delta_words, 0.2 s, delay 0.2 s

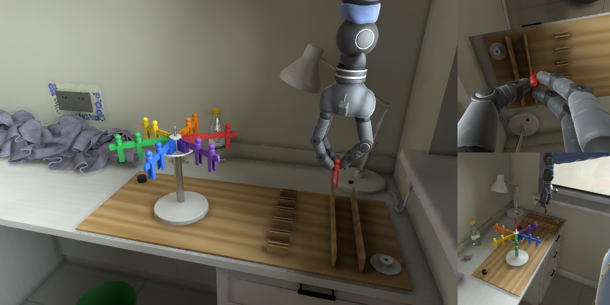R 245 321 666, -1 100 2, -89 -1 46, 4, tips 0 -15 176, 15 14 179, -15 8 177. Base. Camera 558, -1 41 91, 100 1 0

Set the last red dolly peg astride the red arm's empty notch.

R left 73 up 71 away 41 cw 16 tipleft 2 close 4t500509497i500489496m500497499 B500500500
